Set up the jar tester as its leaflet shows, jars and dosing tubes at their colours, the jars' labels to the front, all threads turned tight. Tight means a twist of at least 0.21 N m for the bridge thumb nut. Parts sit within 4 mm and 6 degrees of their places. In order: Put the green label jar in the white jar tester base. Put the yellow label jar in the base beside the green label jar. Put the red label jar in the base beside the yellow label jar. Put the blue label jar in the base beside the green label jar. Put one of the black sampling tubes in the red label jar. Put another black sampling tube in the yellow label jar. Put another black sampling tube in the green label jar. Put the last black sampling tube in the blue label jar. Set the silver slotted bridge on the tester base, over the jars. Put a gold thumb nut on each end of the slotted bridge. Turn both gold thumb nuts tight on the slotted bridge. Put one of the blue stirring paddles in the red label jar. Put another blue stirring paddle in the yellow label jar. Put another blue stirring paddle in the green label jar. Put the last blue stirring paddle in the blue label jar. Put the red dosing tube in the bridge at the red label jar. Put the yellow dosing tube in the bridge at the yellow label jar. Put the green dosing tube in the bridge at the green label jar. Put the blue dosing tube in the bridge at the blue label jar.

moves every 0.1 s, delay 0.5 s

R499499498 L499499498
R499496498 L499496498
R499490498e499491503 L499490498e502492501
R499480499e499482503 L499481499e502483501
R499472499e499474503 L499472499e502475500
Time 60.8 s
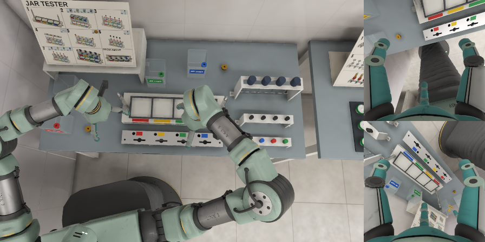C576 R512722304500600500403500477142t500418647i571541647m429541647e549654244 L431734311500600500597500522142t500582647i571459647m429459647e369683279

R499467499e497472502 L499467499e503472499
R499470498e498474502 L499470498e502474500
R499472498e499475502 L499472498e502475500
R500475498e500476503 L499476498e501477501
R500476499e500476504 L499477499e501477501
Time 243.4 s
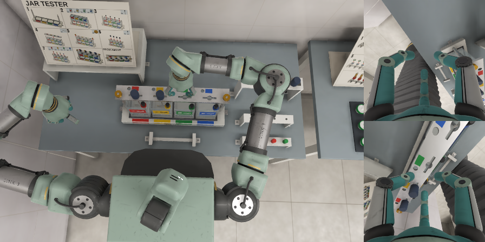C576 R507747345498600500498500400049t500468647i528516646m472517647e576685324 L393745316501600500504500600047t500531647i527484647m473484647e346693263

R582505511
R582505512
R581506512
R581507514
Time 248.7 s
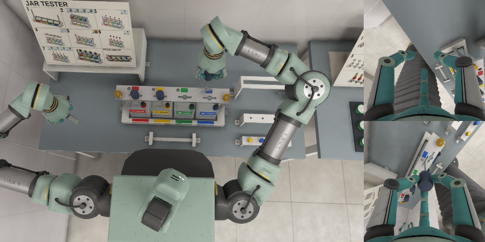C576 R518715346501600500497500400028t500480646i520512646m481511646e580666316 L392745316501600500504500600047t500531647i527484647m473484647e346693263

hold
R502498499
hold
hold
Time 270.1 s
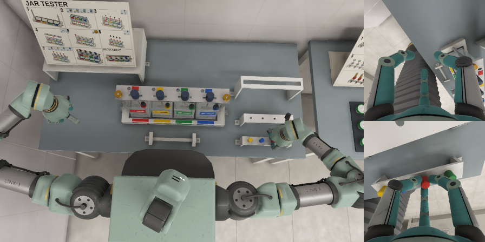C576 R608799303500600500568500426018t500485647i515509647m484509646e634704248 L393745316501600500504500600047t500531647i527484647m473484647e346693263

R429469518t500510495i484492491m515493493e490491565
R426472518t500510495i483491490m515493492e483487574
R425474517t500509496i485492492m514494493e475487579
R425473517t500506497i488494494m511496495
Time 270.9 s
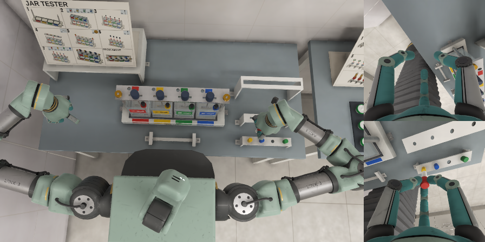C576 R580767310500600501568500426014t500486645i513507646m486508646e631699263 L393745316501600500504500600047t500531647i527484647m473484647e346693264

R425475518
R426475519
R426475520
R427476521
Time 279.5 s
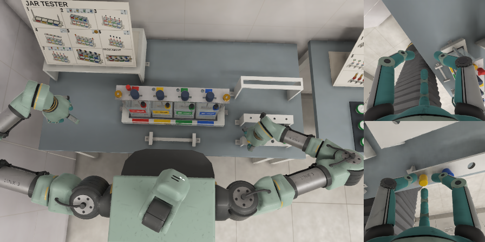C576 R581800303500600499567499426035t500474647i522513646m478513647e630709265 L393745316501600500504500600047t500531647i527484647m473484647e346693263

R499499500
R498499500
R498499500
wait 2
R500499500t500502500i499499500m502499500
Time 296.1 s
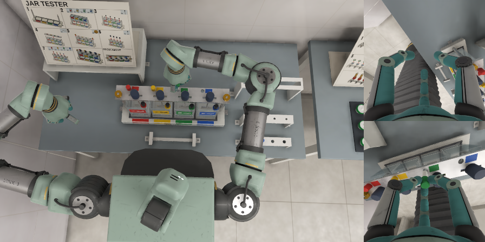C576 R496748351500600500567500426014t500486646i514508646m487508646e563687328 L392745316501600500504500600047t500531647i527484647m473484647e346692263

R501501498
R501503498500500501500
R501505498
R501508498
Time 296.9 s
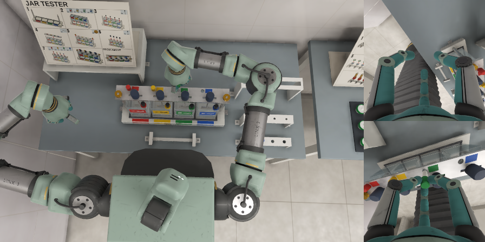C576 R497749351500600500567500426014t500486646i514508646m487508646e563687328 L392745316501600500504500600047t500531647i527484647m473484647e346692263

R501518499
R501509499
R501503498
hold
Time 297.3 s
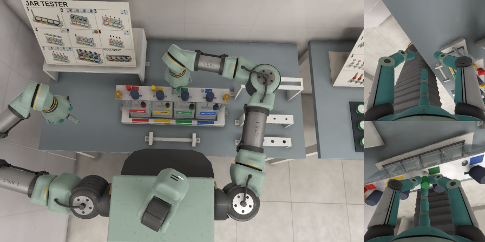C576 R497756351500600500567500426014t500486646i514508646m487508646e564692328 L392745316501600500504500600047t500531647i527484647m473484647e346692263

hold
hold
Rt500504498i495497497m506497497
Rt500501500i499500500m501500500
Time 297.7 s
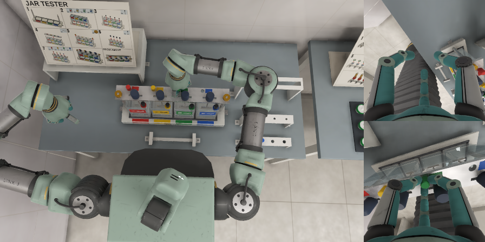C576 R497761351500600500567500426014t500486646i514508646m487508646e564696328 L392745316501600500504500600047t500531647i527484647m473484647e346692263

R501498499t500499500i501501500m499501500
R501495499t500497500i502501500m498501500
R502483498t500496500i503502500m497502500
R504468497t500492500i507504500m492504500
R511458491t500492500i505503500m493504500
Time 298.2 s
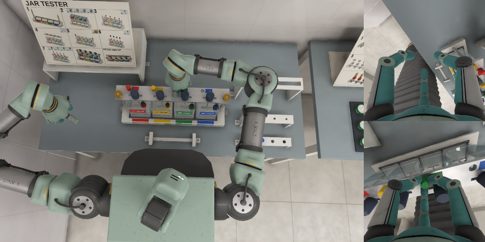C576 R497761351500600500567500426016t500485646i515508646m487508646e564696328 L392745316501600500504500600047t500531647i527484647m473484647e346692263

R521459483
R537474470m498501500
R551493460
R561511454
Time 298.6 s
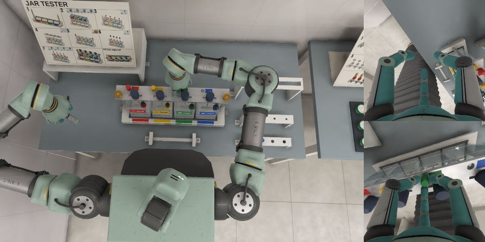C576 R497758351500600500567500426022t500482646i517510646m484509647e564694328 L392745316501600500504500600047t500531647i527484647m473484647e346692263

R563521454
R563526456
R562528458
R562531460499500499500
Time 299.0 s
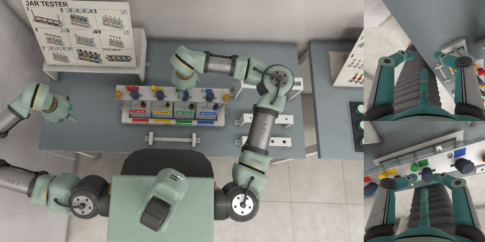C576 R508746342500600501567501426034t500475646i522512646m478513647e577685323 L392745316501600500504500600047t500531647i527484647m473484647e346692263

R564532462
R565534467
R567534471
R568535475
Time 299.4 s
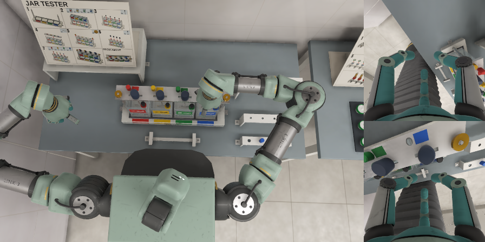C576 R531755326499600501567501426034t500475646i522512646m478513647e600692310 L393745316501600500504500600047t500531647i527484647m473484647e346692263

R569535478
R569535481
R568535482
R561534483
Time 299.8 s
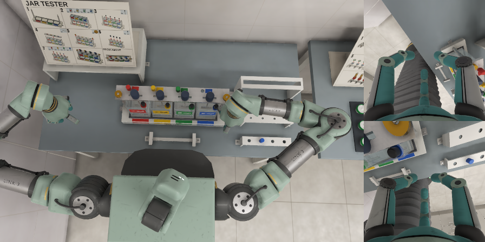C576 R555767314500600500567500426034t500475646i522512646m478513647e620699289 L392745316501600500504500600047t500531647i527484647m473484647e346692263

R551533485
R533532490
R518531495
R506530498
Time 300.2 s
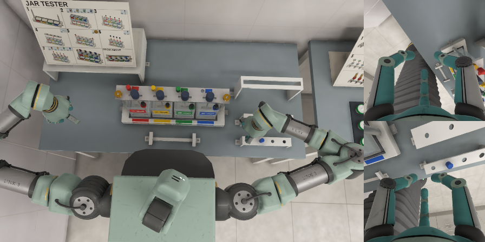C576 R577779307500600500567500426034t500475646i522512646m478513647e630702269 L393745316501600500504500600047t500531647i527484647m473484647e346692263

R501527500
R500517499
R500507499
hold
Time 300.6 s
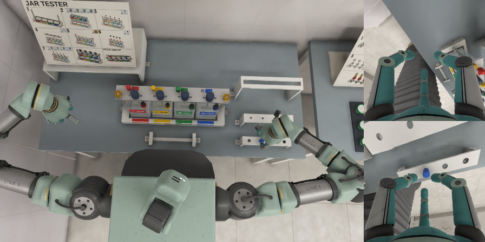C576 R594792302500600500567500426034t500475646i522512646m478513647e633704252 L393745316501600500504500600047t500531647i527484647m473484647e346692263

R500499499
hold
hold
hold
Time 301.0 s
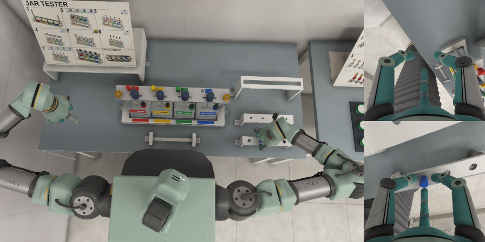C576 R595801302500600500567500426034t500475646i522512646m478513647e633707255 L393745316501600500504500600047t500531647i527484647m473484647e346692263

R499499499
R498498500
hold
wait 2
R500500499t500502500i498499500m503498500
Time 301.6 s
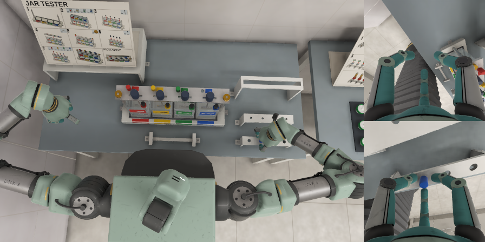C576 R595801302500600500567500426034t500475646i522512646m478513647e633707255 L393745316501600500504500600047t500531647i527484647m473484647e346692263

R500500500t500504500i496498500m504497500
Rm504497500
Rt500504500i496498500m505497500
Rt500504500i496498500m505498500
Rt500504500m505498500
Rt500504501i496498501m505497500
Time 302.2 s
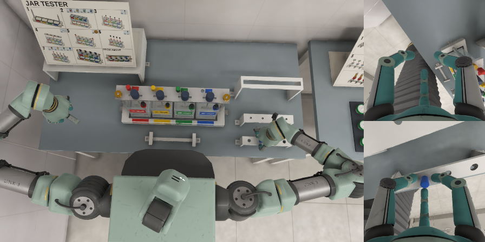C576 R594801303500600500567500426032t500476646i521512646m479512647e633707256 L393745316501600500504500600047t500531647i527484647m473484647e346692263

Rt500504500i496498500m502498499
Rt500504500i500499500m500500499
R500496499i501500499
R500482499t500505498i492496497m509496497
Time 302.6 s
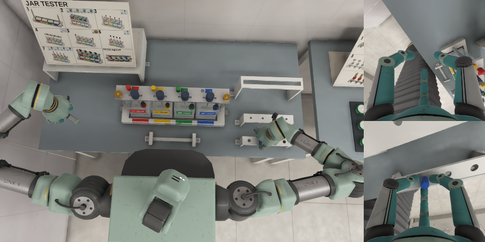C576 R594801303500600500567500426021t500481646i516510646m485509647e633707256 L393745316501600500504500600047t500531647i527484647m473484647e346692263

R499465499t500509496i485492493m515491493
R498449500t500512493i481489489m519489489
R493441503m517490490
R482441513i482490490
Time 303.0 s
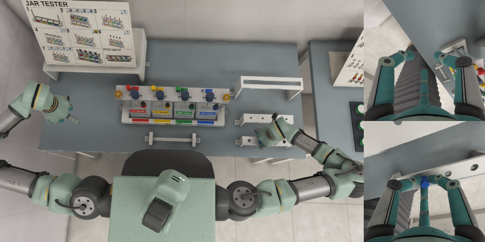C576 R594801303500600500567500426017t500484647i515509647m486508647e633707256 L393745316501600500504500600047t500531647i527484647m473484647e346692263

R469444523e495489533 Le501500502
R458450532i483491490e490488553
R453453536e483483562
R450455538
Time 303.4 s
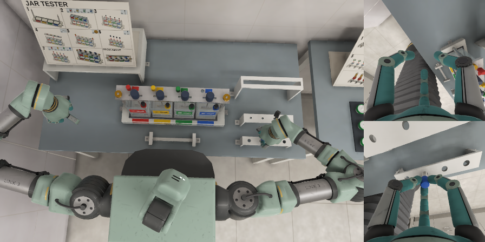C576 R594788303500600500567500426014t500486646i514508647m487507646e634703250 L393745316501600500504500600047t500531647i527484647m473484647e346692263

R450455538
R450455538
R451457539
R450459539
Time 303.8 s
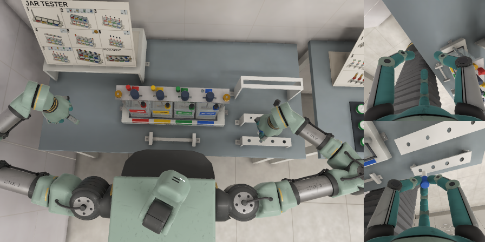C576 R583768312500600500567500426014t500485646i514508647m487507646e631699265 L393745316501600500504500600047t500531647i527484647m473484647e346692263

R448461538m518492490
R444463536
R441468533
R440478529
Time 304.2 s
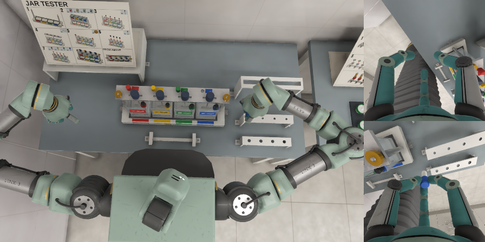C576 R564752326500600500567499426014t500486646i514508646m487507646e620690288 L393745316501600500504500600047t500531647i527484647m473484647e346693263

R443491524
R456509517
R472523511
R488532505
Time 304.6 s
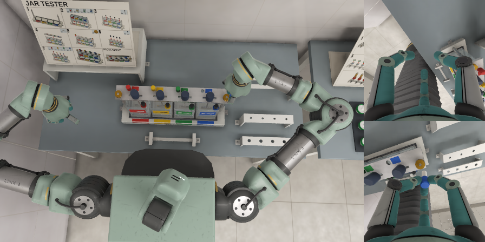C576 R548740339500600499567499426014t500486646i514508646m487507646e607684302 L393745316501600500504500600047t500531647i527484647m473484647e346693263

R497532502
R500522499
hold
hold
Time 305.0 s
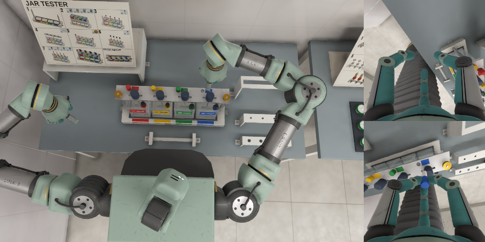C576 R525737349501600499567499426014t500486646i514508646m487507646e587682318 L392745316501600500504500600047t500531647i527484647m473484647e346693263

hold
hold
R502499499
hold
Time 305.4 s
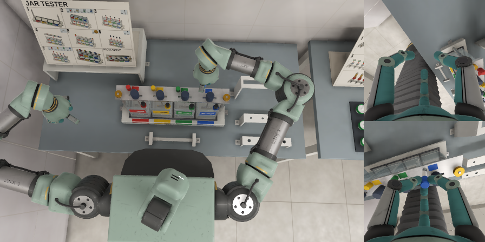C576 R523747350500600500567499426014t500486646i514508646m487507646e586688319 L393745316501600500504500600047t500531647i527484647m473484647e346693263

R503499499
R504499498
hold
hold
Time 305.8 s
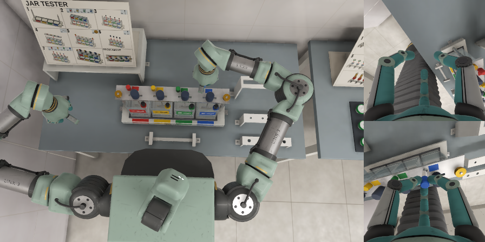C576 R523747350500600500567500426014t500486646i514508646m487507646e586688319 L392745316501600500504500600047t500531647i527484647m473484647e346693263

hold
R500500498
R499502498500500499500
R499505498i483490490m518493490
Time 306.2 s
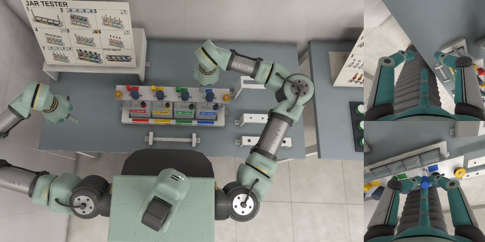C576 R523747350500600500567500426014t500486646i514508646m487507646e586688319 L392745316501600500504500600047t500531647i527484647m473484647e346693263

R500507498500500498500
R500509498
R500511498
R501519498
R501525498
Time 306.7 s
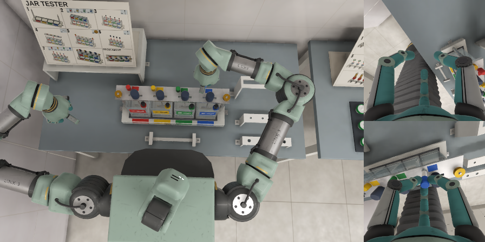C576 R524748350500600500567500426014t500486646i514508646m487507646e586688319 L392745316501600500504500600047t500531647i527484647m473484647e346693263

R501525499
R501519499
R501510499
hold
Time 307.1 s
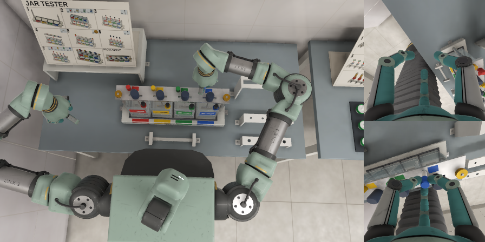C576 R523752350502600500567498426014t500486646i514508647m488507646e585691320 L392745316501600500504500600047t500531647i527484647m473484647e346693263

hold
Rt500509496i487493493m513494493
Rt500503499i495497498m505498498
R501498499t500499500i501500500m499500500
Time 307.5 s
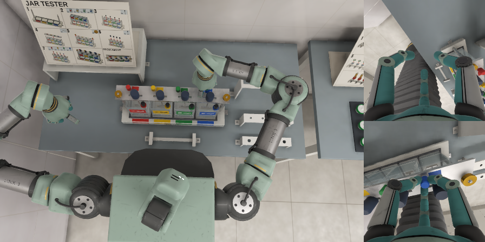C576 R523761350502600500567498426014t500486646i514508647m488507646e585696320 L392745316501600500504500600047t500531647i527484647m473484647e346693263

R501496499t500498500i502501500m498501500
R501483499t500497500i503502500m497502500
R503467497500501500500t500496500i503502500m497502500
R512457491500504501500t500493500i505503500m494504500
R525458482500508501500t500495500
R544470471500515501500
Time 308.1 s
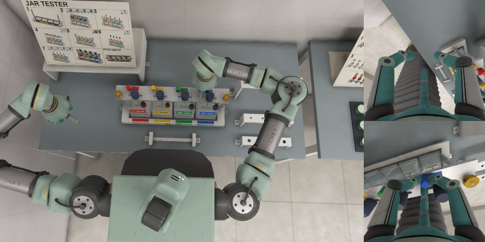C576 R523761350502600500567498426017t500484646i515509647m486508647e585695320 L392745316501600500504500600047t500531647i527484647m473484647e346693263

R559484462500520500500t500499500
R569495457500523500500
R571499457500524501500
R571500457500524501500
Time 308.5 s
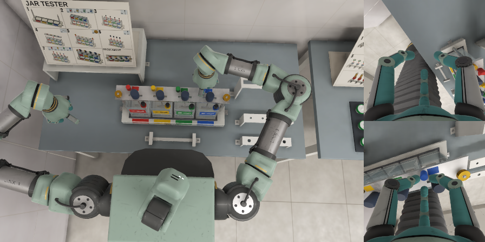C576 R524752349502600500566498425025t500480646i518510647m483510647e587690319 L392745316501600500504500600047t500531647i527484647m473484647e346693263

R570500458500524500500
R570500458500523500500
R568500458500523500500
R560500463500520500500
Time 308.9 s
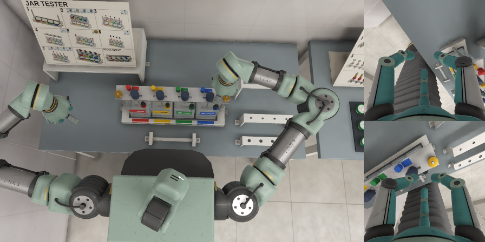C576 R543744337501600500548499412032t500477646i521512647m479512647e605687305 L392745316501600500504500600047t500531647i527484647m473484647e346693263

R549500470499516500500
R530500482499510500500
R513499492
hold
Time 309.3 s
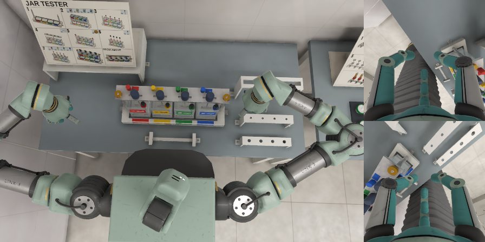C576 R572745320500600501516501401032t500477646i521512647m479512647e628692272 L393745316501600500504500600047t500531647i527484647m473484647e346693263

hold
hold
hold
hold
